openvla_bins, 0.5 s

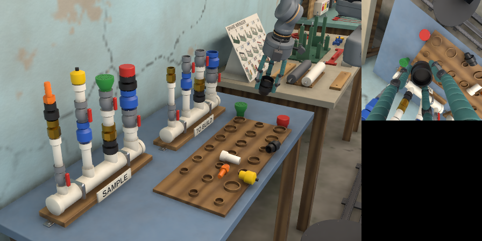R 321 -135 1557, -13 76 64, 72 51 -46, 56. Base. Camera 1504, 0 -90 -43

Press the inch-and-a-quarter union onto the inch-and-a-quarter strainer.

72 60 156 143 176 158 94 128 128 128
